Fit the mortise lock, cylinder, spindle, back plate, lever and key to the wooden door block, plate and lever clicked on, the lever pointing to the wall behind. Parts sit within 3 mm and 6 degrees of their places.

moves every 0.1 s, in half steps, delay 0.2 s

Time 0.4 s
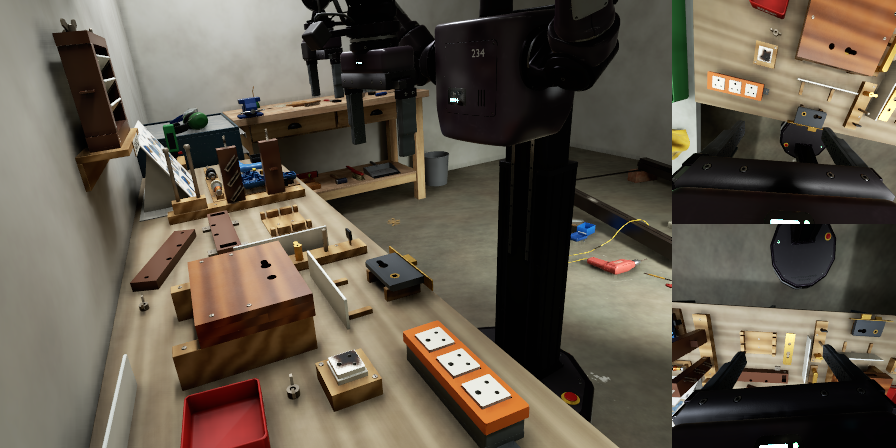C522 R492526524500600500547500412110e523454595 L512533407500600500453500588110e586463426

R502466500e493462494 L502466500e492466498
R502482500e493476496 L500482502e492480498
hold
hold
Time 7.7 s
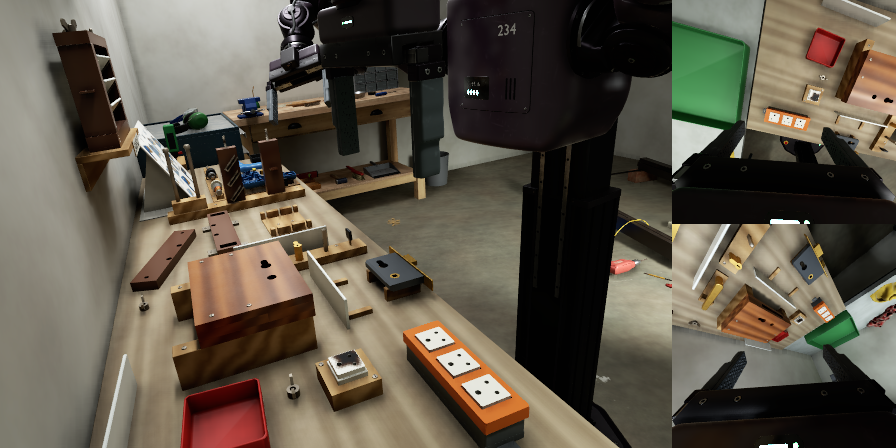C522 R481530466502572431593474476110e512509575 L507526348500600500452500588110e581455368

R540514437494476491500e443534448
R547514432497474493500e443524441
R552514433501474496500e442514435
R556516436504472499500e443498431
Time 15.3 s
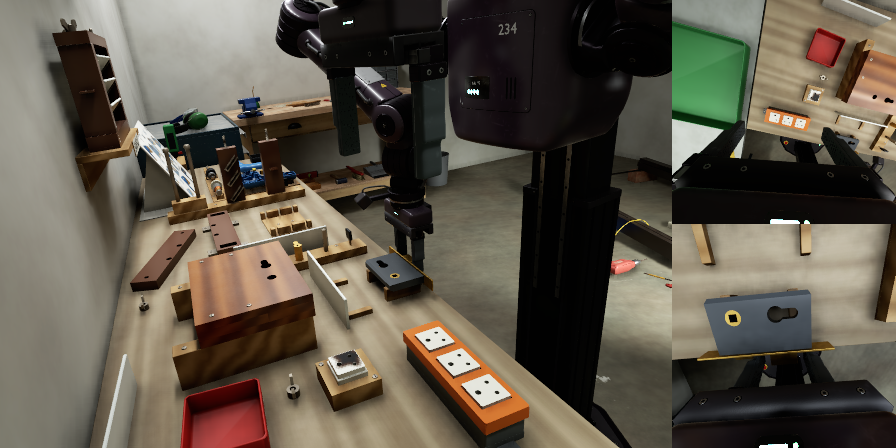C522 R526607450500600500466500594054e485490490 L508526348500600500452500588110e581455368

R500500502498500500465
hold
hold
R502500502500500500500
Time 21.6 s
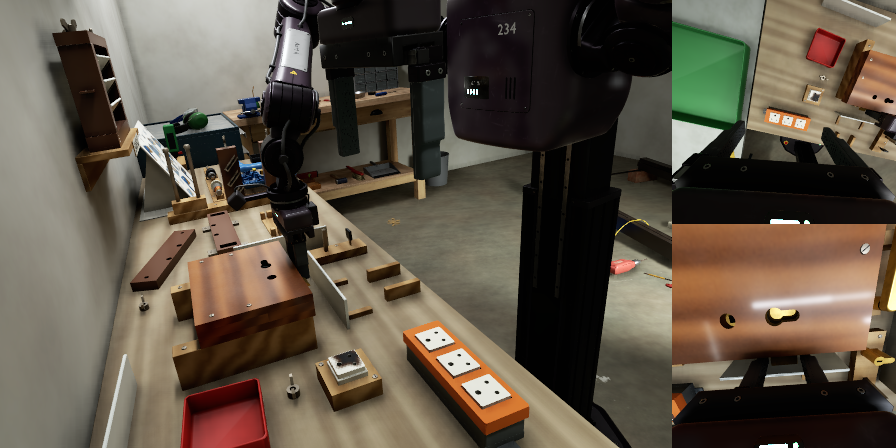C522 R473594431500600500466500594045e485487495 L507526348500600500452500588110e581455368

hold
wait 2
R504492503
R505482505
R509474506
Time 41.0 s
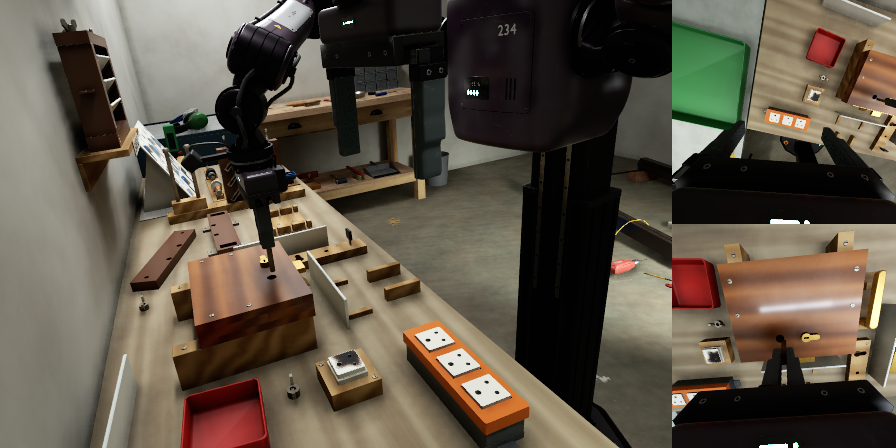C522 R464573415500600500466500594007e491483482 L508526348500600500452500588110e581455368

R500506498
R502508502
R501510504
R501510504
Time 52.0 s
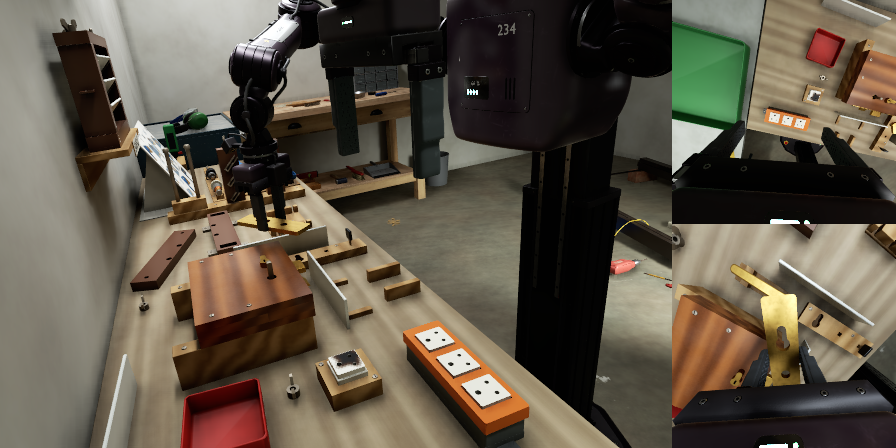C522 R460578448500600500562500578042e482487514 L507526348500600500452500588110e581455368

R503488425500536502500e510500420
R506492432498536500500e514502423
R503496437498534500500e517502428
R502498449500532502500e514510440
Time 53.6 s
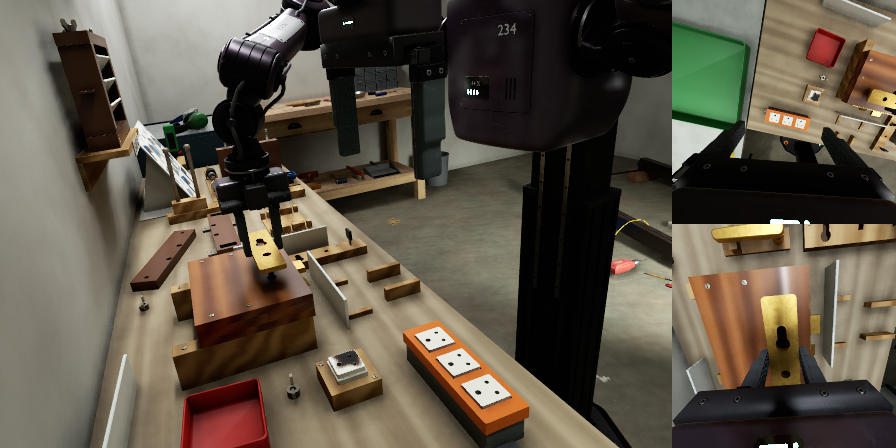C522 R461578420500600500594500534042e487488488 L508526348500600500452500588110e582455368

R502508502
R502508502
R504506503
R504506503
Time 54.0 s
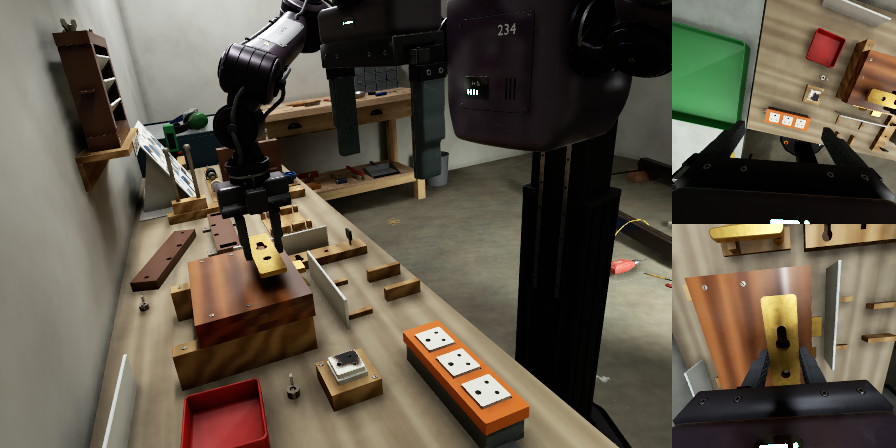C522 R461580420500600500594500534042e487489488 L508526348500600500452500588110e582455368

R502506502
R502508502
R502508502
R502506502
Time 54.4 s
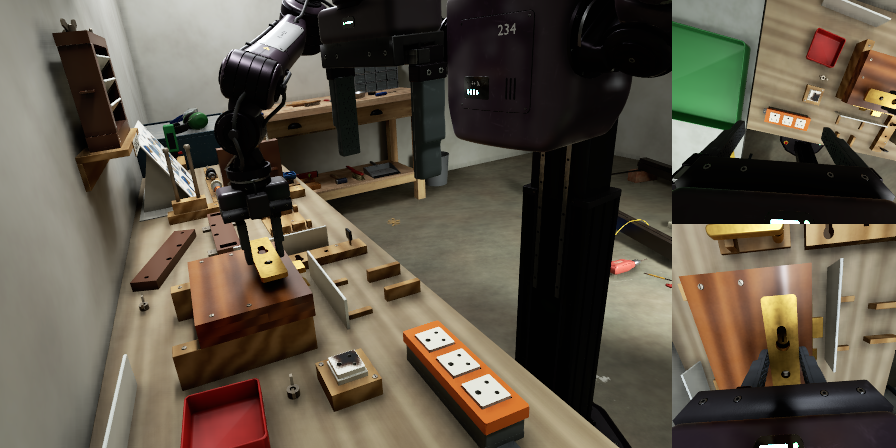C522 R461582420500600500594500534042e486490487 L508526348500600500452500588110e582455368

hold
hold
hold
hold
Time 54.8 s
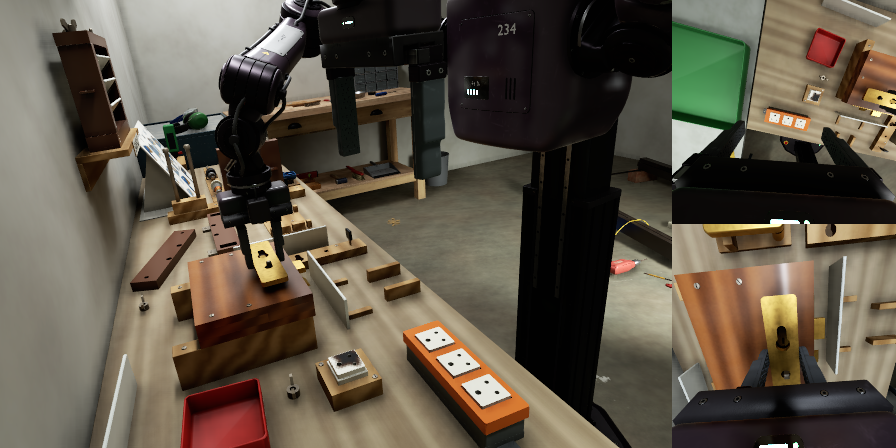C522 R461583420500600500594500534042e486491487 L508526348500600500452500588110e582455368

hold
R503498507
hold
hold
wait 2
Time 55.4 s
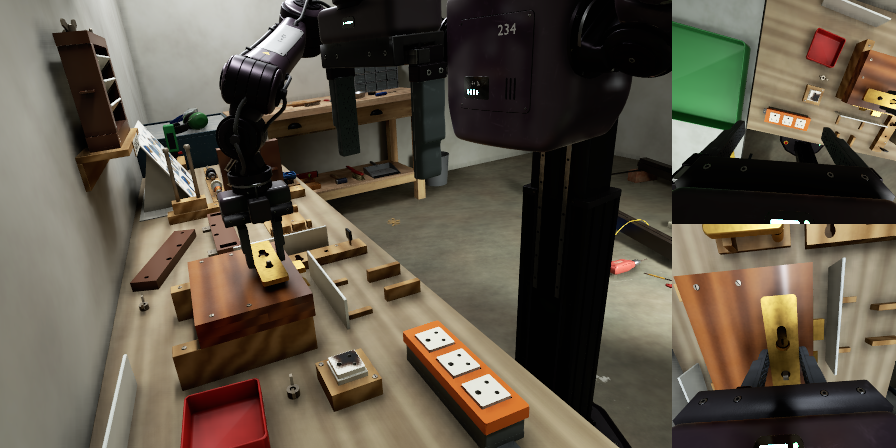C522 R461583421500600500594500534042e486490488 L508526348500600500452500588110e582455368

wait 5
R502498502498500500500
R502500502
R502504502498500500500
R502506502
R502508502
R502508502
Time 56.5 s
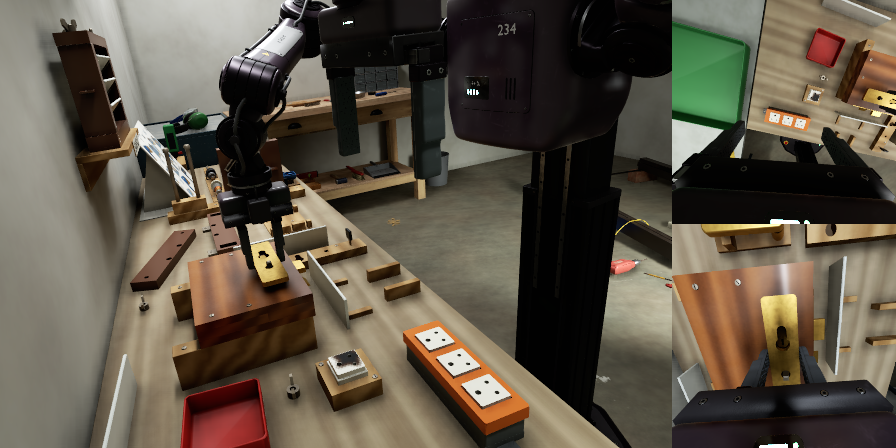C522 R461584421501600499594500534042e486491488 L508526348500600500452500588110e582455368

R502508502
R501506504
hold
hold
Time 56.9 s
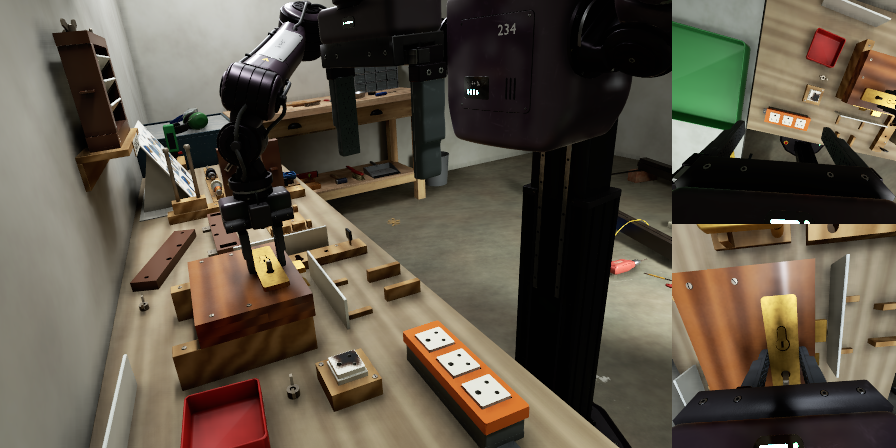C522 R461586420501600499594500534042e486492488 L508526348500600500452500588110e582455368

hold
R502508502
R502512502
R502518502
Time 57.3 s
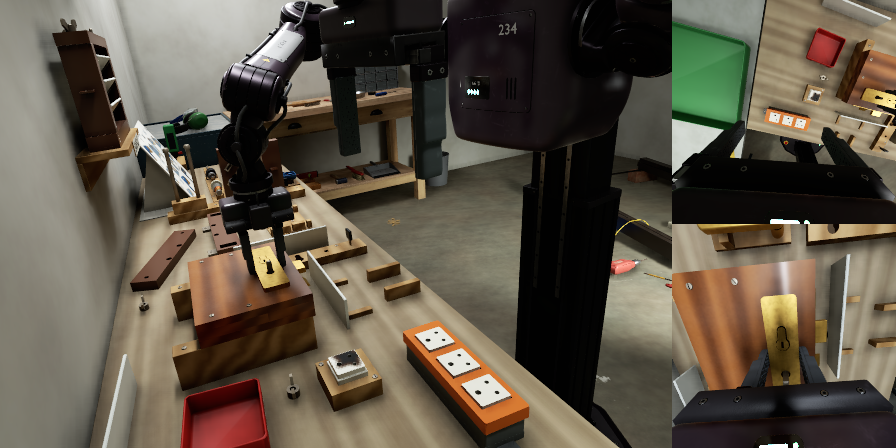C522 R461586421500600499594500534042e486492488 L508526348500600500452500588110e581455368

R502524502
hold
hold
hold
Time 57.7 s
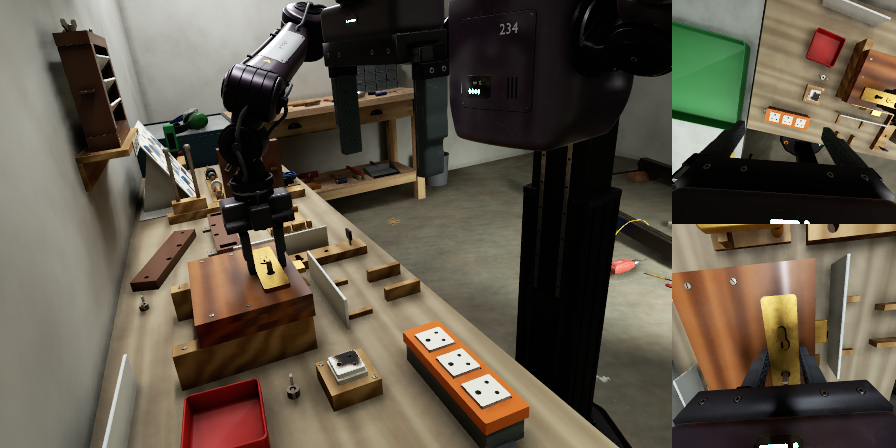C522 R461586421500600499594500534042e486493487 L508526348500600500452500588110e581455368

hold
hold
R499508504
R499496504
R499494504
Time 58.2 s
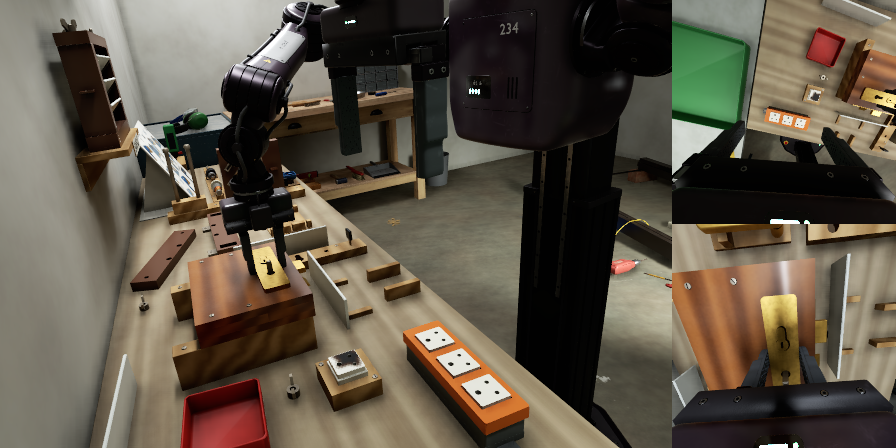C522 R461586421500600499594500534042e486493487 L508526348500600500452500588110e581456368

hold
hold
hold
hold
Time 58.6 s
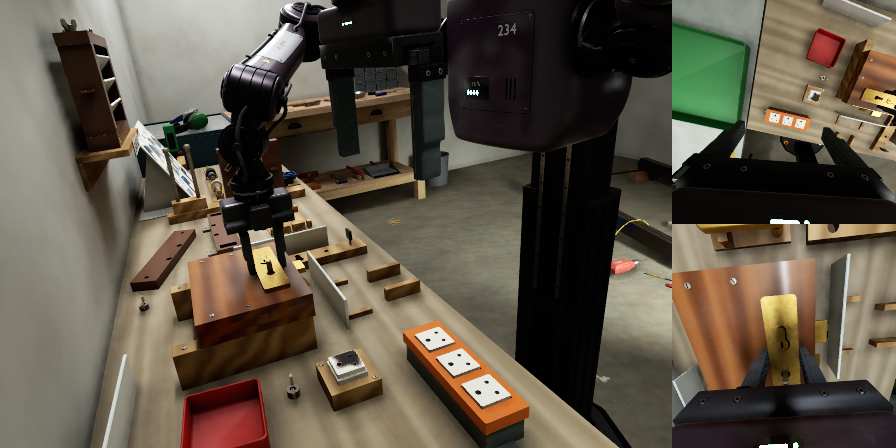C522 R461586421500600499594500534042e485493488 L508526348500600500452500588110e581455368

R500496502498500498510
R500498502
hold
hold
hold
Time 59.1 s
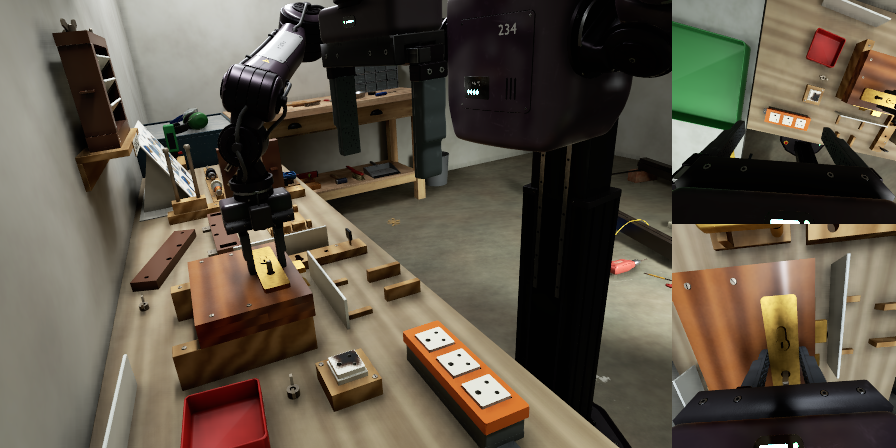C522 R461586421500600499594500534044e485493488 L508526348500600500452500588110e581455368

R504500503500500500500
hold
hold
hold
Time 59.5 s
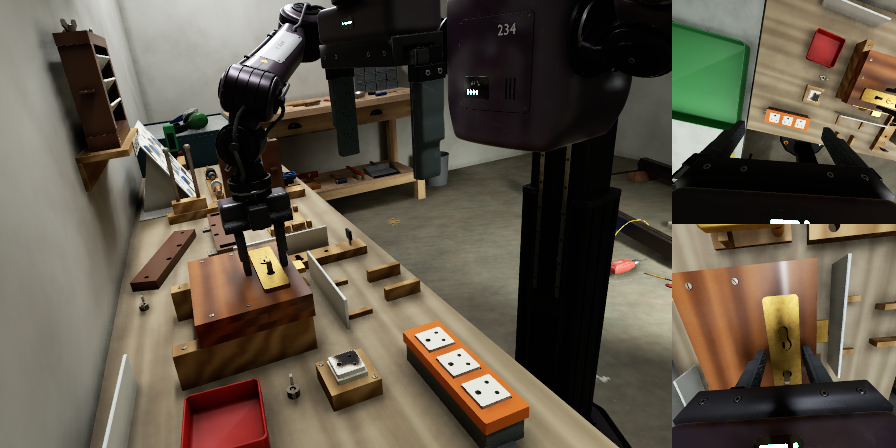C522 R461586420501600499594500534052e485493488 L507526348500600500452500588110e581455368

hold
R501488504
R501478504500498500500
R501476504500492500500
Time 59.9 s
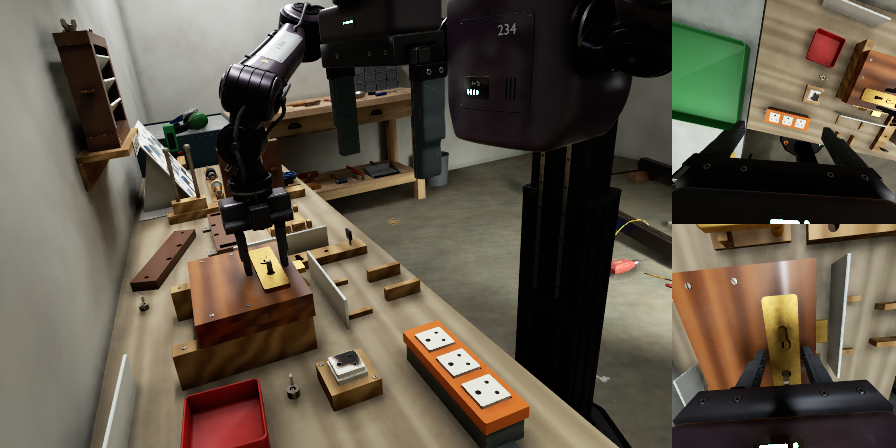C522 R461585421501600499594500534052e485492488 L507526348500600500452500588110e581455368

R500480508500484500491
R496482518500476500500
R492482527500468500500
R491482533500466500500e501478516
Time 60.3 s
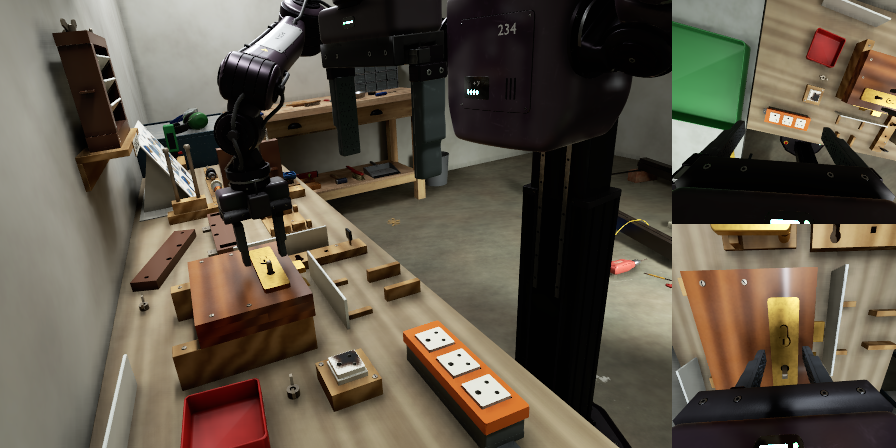C522 R460581422501600499590500544052e486489490 L508526348500600500452500588110e582455368

R490484537500466500500e500480518
R490488539500464500500e500484520
R490492541500464500500
R488492540500464502500
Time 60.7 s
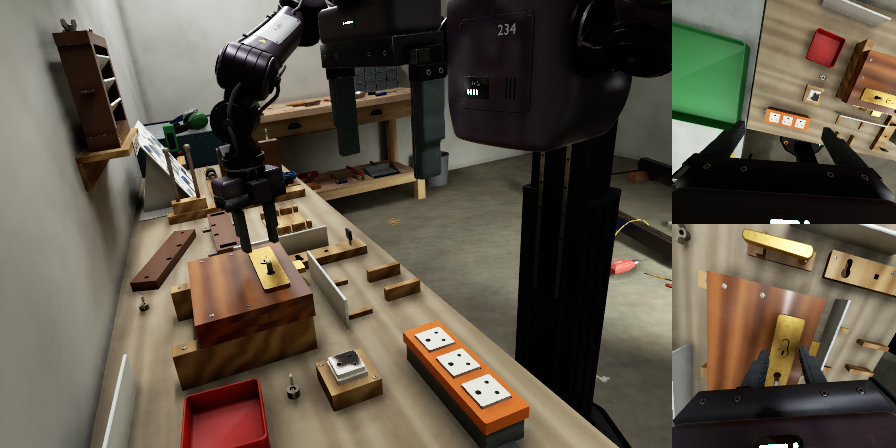C522 R458578429501600499574499567043e485484496 L508526348500600500452500588110e581455368

R487494542500466502500
R487498544500466500500
R487500542500464500500
R487502542500464500500
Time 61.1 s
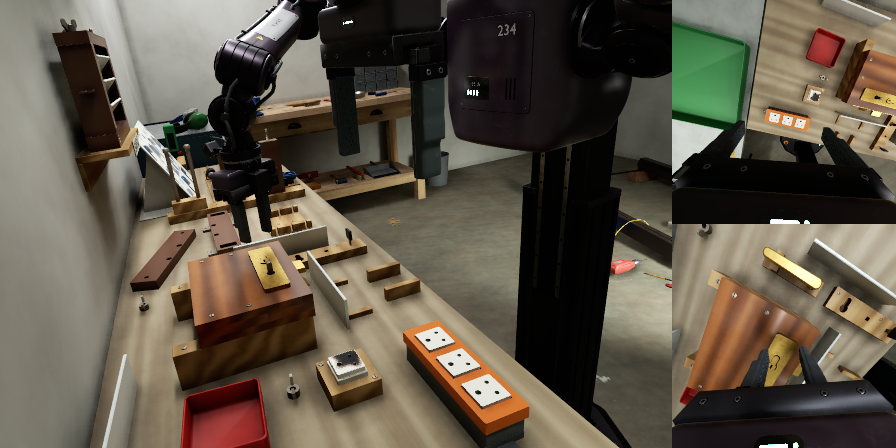C522 R455577438501600499554500584043e485481503 L508526348500600500452500588110e581455368

R489502543500466500500e495506524
R487504542500466500500e494510521
R487510542502464500500e494514521
R487512542500464502500e493516523
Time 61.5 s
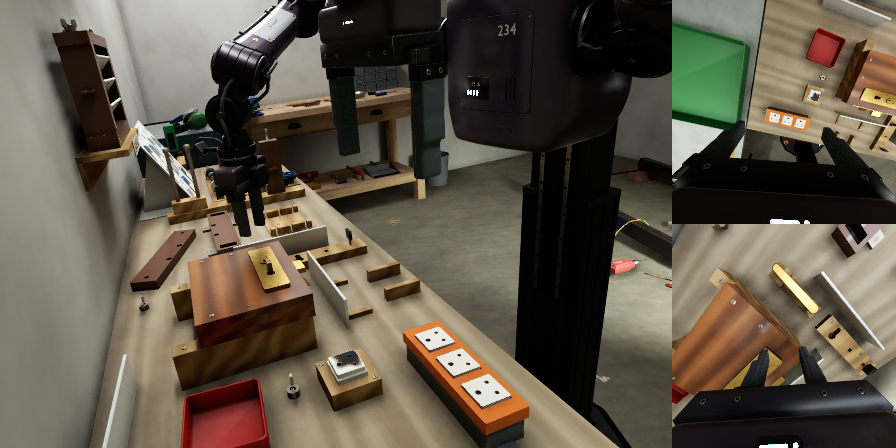C522 R451578447501600500529500596043e484481510 L508526348500600500452500588110e581455368

R490514541500464502500e495512524
R490516541500464500500e496514522
R490522539500466500500e494522519
R488528536500466500500e494526519
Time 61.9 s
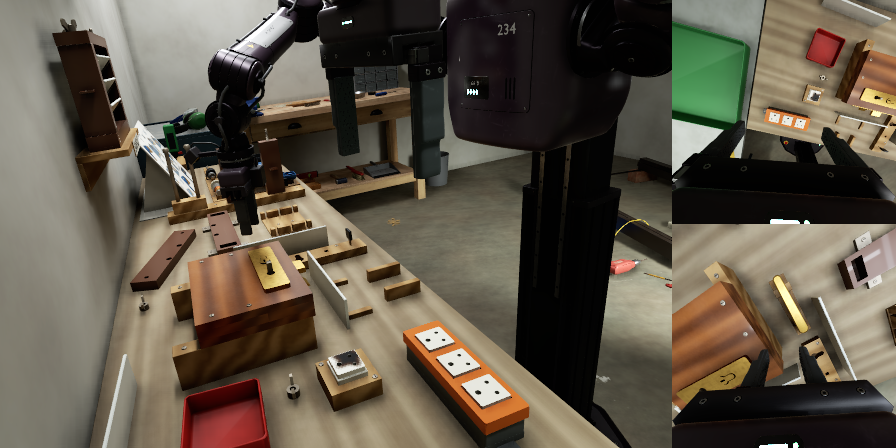C522 R448581456501600500502500600043e483484517 L507526348500600500452500588110e581455368

R491534533500464500500e493530515
R492540527500466502500e493530507
R494542519500472502500e493530503
R498536512500480500500e494530501
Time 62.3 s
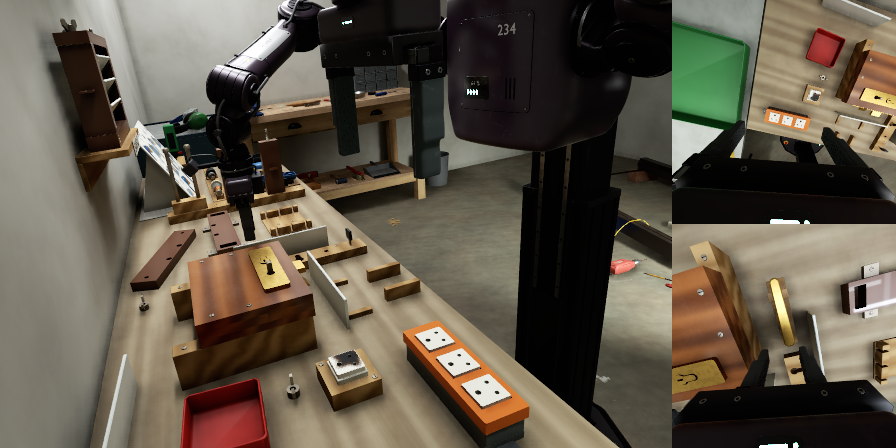C522 R446589463500600500475500597043e482489521 L507526348500600500452500588110e581455368

R501526504500488500500e495526497
R504514501
hold
hold
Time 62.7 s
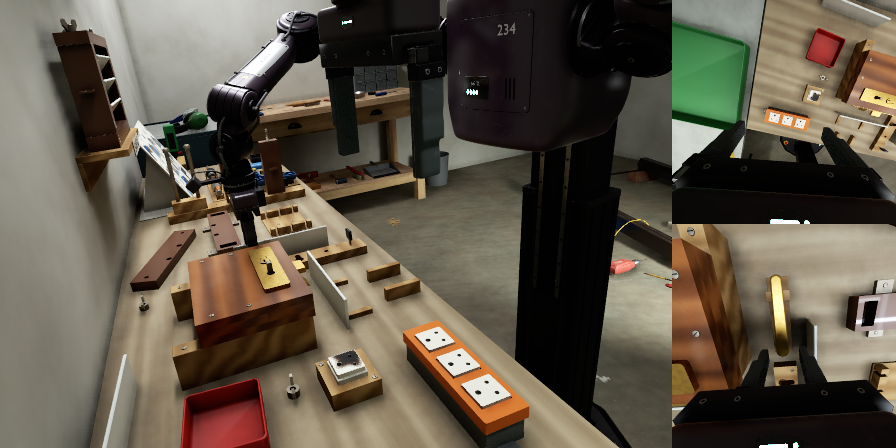C522 R445595465500600500466500594043e481494522 L507526348500600500452500588110e581455368

hold
hold
R502498500
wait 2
R502506498
R502514498
R502524500
R500530500
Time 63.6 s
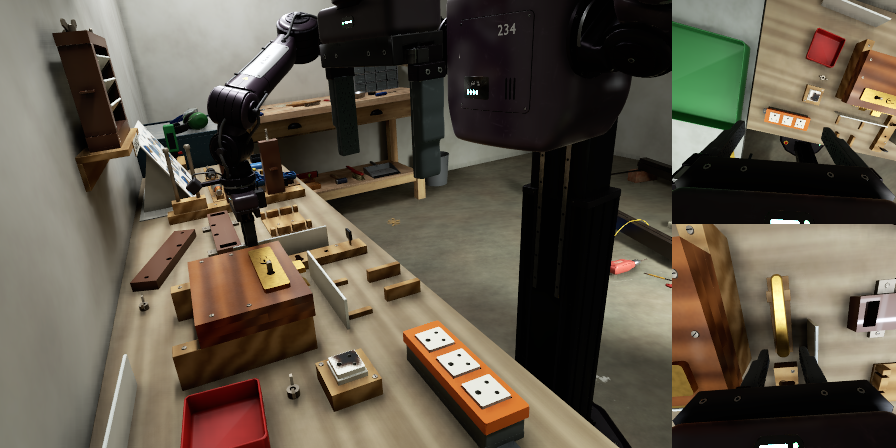C522 R445596464500600500466500594043e481495521 L507526348500600500452500588110e581455368

R502526500
R502518500
R502508500
hold
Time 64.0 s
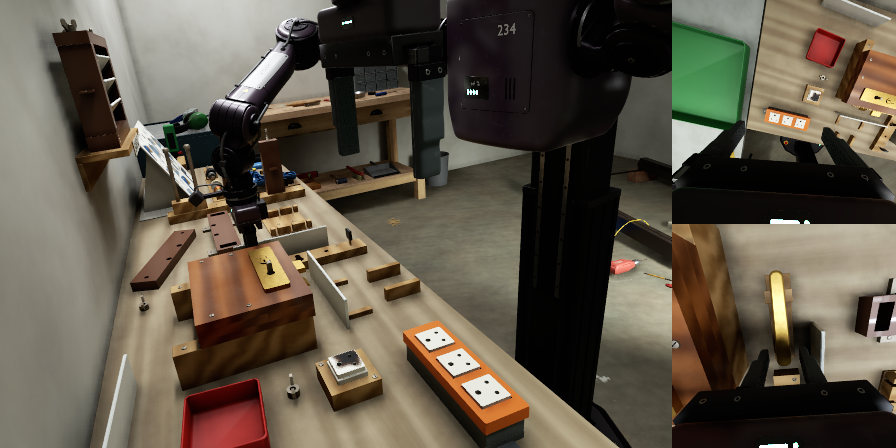C522 R445602464500600500466500594043e480498520 L507526348500600500452500588110e581455368

hold
R502498502500498500460
R502498500500498500460
R502498500500500502460
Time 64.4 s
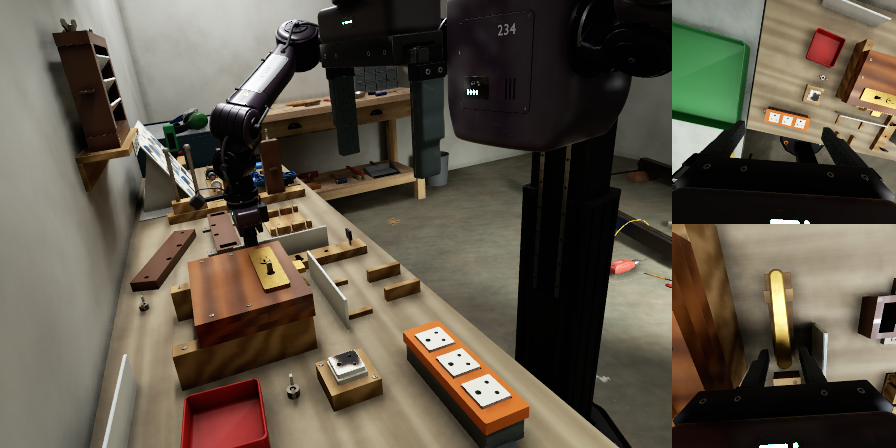C522 R445603464500600500465500594043e480498520 L507526348500600500452500588110e581455368

R502498500500500502461
R502498502500500500500
hold
hold
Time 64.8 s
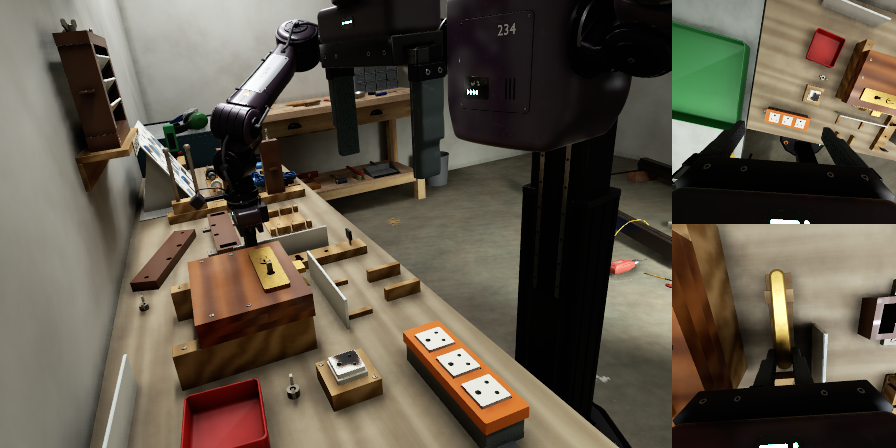C522 R445603464500600500465500594021e480498520 L507526348500600500452500588110e581455368

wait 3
R504490501
R504482501
R502472500
R502464498
R503448495
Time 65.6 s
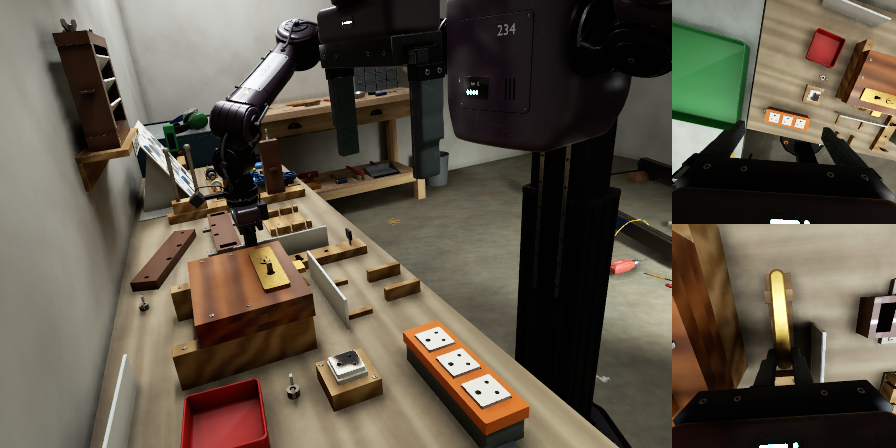C522 R445601464500600500465500594021e481497521 L507526348500600500452500588110e581455368

R507432487
R513418468
R521414447e506460460
R527424430e505466444
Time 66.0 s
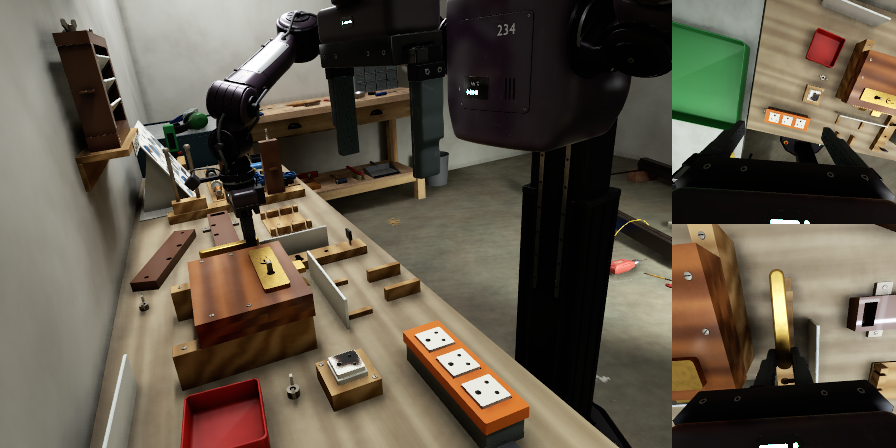C522 R446589462500600500465500594021e482490521 L507526348500600500452500588110e581455368

R529438418500502500500e506474432
R533452409e513470419
R534460405e518472410
R534470403e519488406
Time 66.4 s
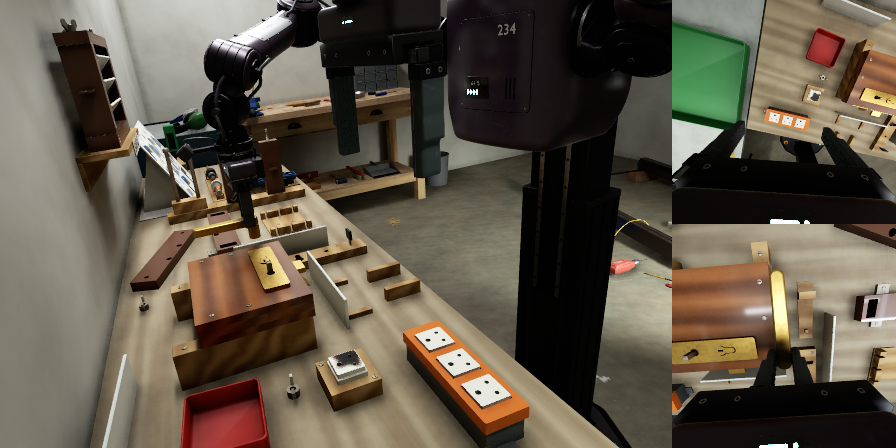C522 R451574446500600500466500594021e484483508 L507526348500600500452500588110e581455368

R534480403e522502404
R535492407
R529500418
R519508445
